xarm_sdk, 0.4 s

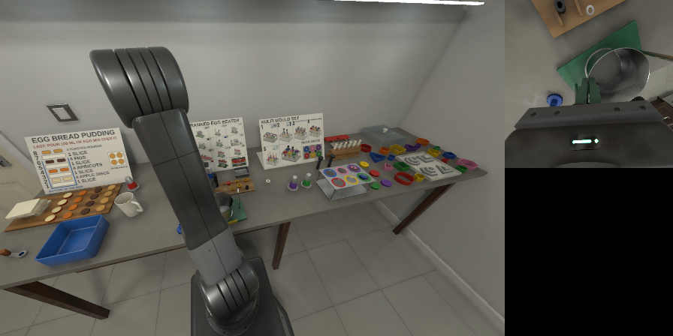R 417 42 91, -6 -13 -99, -34 -93 15, 2. Base. Camera -87 -22 685, 74 -20 -65, -27 -96 0
arm.set_servo_cartesian([416.7, 42.0, 91.2, 171.5, 0.6, -20.3])
arm.set_gripper_position(17)
base.move(0.0, 0.0, 0.0)

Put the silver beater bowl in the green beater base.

arm.set_servo_cartesian([417.0, 41.4, 90.9, 171.5, 0.7, -20.3])
arm.set_gripper_position(149)
base.move(-0.1, -0.2, 0.0)
